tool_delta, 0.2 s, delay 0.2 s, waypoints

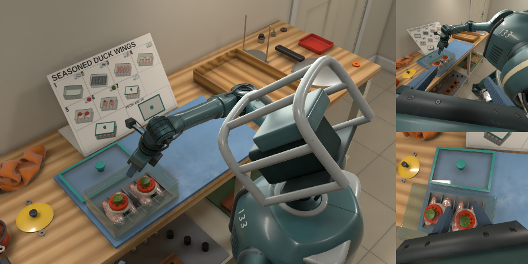R -186 941 899, -42 88 20, 43 0 90, 48. L -87 730 408, 20 39 90, 92 24 -30, 110. Base. Camera 1921, 0 66 75, 100 0 0

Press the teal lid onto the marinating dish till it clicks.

R585512538500500500508 L500500500 B500500500
